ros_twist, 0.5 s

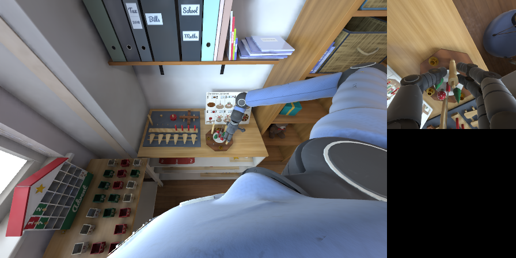R 528 -514 121, -1 -1 -100, -51 86 0, 19, tips 0 -22 177, 15 20 178, -15 20 178. Base. Head -23 53. Camera 123 -39 979, 55 -23 -80, -39 -92 0

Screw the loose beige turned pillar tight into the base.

twist: {linear: {x: 0.003, y: 0.003, z: 0.001}, angular: {x: 0.01, y: 0.01, z: 1.82}}
gripper: {position: 0.019}
thumb: {thumb_x: 0.000, thumb_y: 0.000, thumb_z: 0.000}
index: {index_x: 0.000, index_y: 0.000, index_z: 0.000}
middle: {middle_x: 0.000, middle_y: 0.000, middle_z: 0.000}
cmd_vel: {linear: {x: 0.000, y: 0.000}, angular: {z: 0.000}}
head: {pan: 0.00, tilt: 0.00}
